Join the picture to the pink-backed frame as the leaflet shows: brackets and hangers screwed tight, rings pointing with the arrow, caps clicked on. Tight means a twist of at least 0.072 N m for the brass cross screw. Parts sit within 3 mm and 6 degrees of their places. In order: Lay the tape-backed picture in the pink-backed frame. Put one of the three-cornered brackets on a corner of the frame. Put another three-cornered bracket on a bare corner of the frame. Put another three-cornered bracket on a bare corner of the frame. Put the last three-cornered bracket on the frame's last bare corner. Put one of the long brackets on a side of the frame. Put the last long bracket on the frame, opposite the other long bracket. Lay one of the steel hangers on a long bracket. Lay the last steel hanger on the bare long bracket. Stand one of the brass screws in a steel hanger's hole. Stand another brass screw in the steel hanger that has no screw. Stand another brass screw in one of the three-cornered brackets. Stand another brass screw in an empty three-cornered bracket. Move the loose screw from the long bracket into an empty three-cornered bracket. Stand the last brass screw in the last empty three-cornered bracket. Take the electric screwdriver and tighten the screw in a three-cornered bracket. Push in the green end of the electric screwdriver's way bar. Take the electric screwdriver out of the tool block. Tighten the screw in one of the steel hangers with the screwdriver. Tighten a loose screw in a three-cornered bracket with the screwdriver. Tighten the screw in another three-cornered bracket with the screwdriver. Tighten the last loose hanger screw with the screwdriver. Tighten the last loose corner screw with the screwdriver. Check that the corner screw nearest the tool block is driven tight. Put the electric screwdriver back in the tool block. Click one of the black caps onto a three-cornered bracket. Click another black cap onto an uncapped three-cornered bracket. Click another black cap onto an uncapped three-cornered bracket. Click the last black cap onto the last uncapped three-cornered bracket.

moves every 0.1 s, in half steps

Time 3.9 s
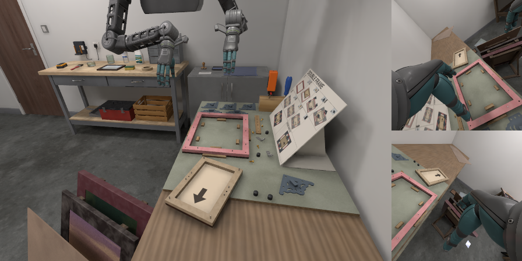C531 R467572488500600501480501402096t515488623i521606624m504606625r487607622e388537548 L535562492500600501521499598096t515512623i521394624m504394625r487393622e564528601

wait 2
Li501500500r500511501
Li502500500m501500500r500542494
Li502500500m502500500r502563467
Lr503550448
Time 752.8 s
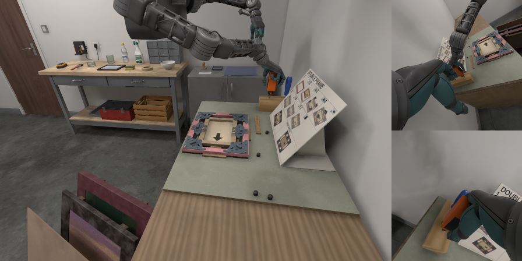C531 R601596524505600505597497477059t515509625i523584626m507584626r490541564e507532466 L587549582500600499488501599080t514500625i523406626m506406625r490460566e522482665

Rr500499502
hold
hold
R500490500
R500474500
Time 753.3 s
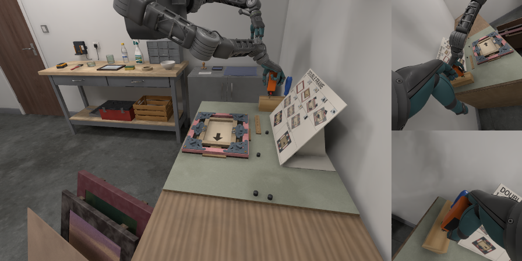C531 R601594524505600505597497477058t515510625i524583626m507584626r490540566e507532466 L587549582500600499488501599080t514500625i523406626m506406625r490460566e522482665

R500456500e508480484
R501444498e511474481
R500436500
R499430502
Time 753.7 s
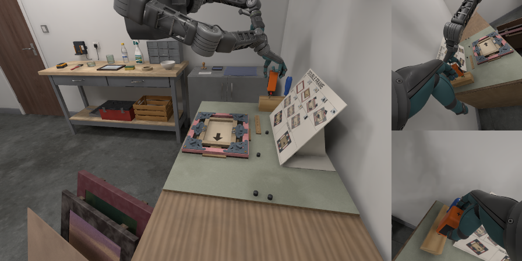C531 R601583524505600505597496477058t515510625i524583626m507584626r490540566e509528463 L587549582500600499488501599080t514500625i523406626m506406625r490460566e522482665

R499430502e511466483
R501434498e514454483
R501452498e513460487
Re506480495
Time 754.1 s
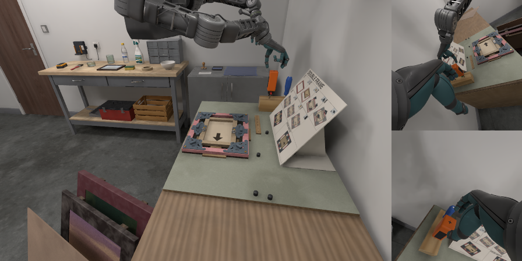C531 R601571524505600505597496477058t515510625i524583626m507584626r490540566e512520460 L587549582500600499488501599080t514500625i523406626m506406625r490460566e522482665

R499496502
hold
hold
R491510474500496500500t500511500i500489500m500488500
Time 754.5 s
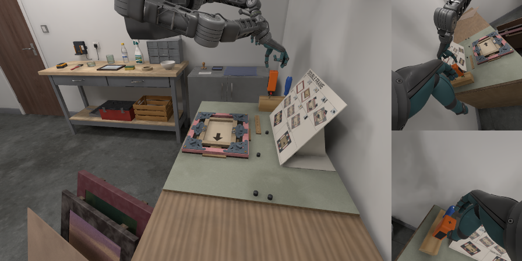C531 R601571524505600505597497477057t515511625i524583626m507583626r490540566e512519460 L587549582500600499488501599080t514500625i523406626m506406625r490460566e522482665

R481520446500490500500
R471530418499484502500t500510500i500488500m500487500
R465532409499480502500t500504500m500494500e454508404
R464536403499476502500t500504500i500495500m500496500e449506405
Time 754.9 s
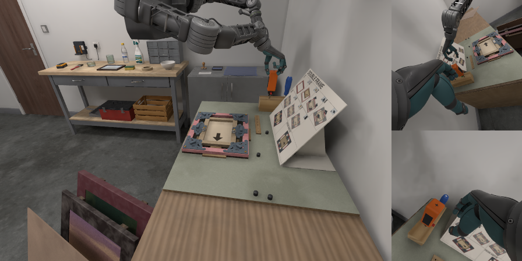C531 R595577507504600505599497489032t515522625i524569626m507569626r490540566e505522444 L587549582500600499488501599080t514500625i523406626m506406625r490460566e522482665

R465536402499472502500t500504500e444502409
R464538403499472502500t500504499i500497499m500497499e441500416
R463536402499472502500i500500499m500499500e439494422
R463538402499472502500
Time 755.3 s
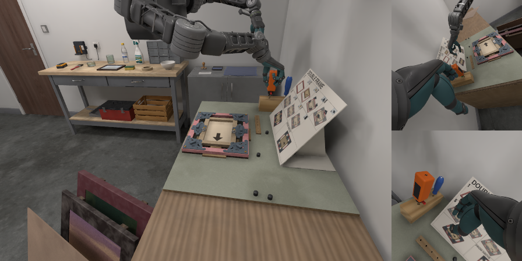C531 R587585487502600505600498509025t515526624i524567625m507567625r490540566e493522427 L587549582500600499488501599080t514500625i523406626m506406625r490460566e522482665

R465538402499472502500i500501500m500501500
R464540403499472502500
R464540403499472502500
R464542403497472501500e452484460
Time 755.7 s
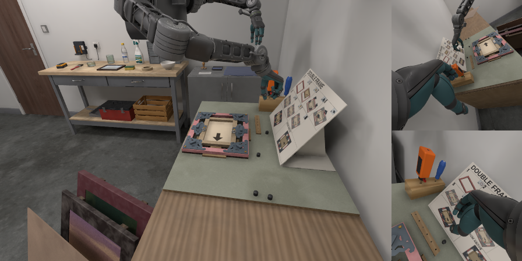C531 R579593467500600504596499529026t515526624i524567625m507567625r490540566e481520416 L587549582500600499488501599080t514500625i523406626m506406625r490460566e522482665

R464542403497472501500e459484467
R466542404497472501500
R466544404499472502500
R465546406499470502500
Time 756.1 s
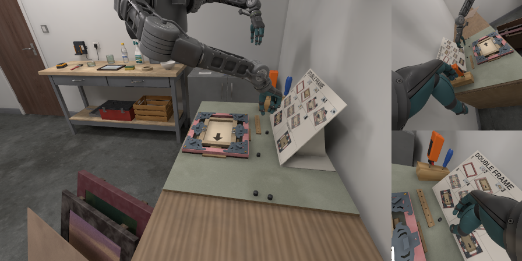C531 R572602447499600502588500547026t515526624i524567625m507567625r490540566e473519410 L587549582500600499488501599080t514500625i523406626m506406625r490460566e522482665

R465548406498470499500
R464550408498470499500
R465554409497472501500
R469558414497472501500
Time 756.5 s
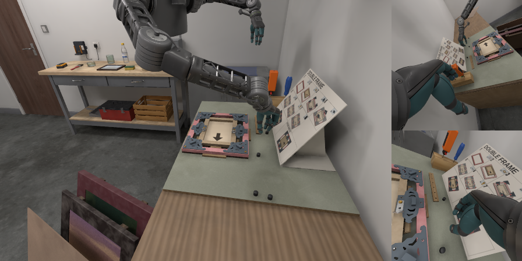C531 R565612427499600501577500564026t515526624i524567625m507567625r490540566e468526411 L587549582500600499488501599080t514500625i523406626m506406625r490460566e522482665

R471562422498474499500
R475562437498480499500
R481554453497486501500
R491532477497492501500
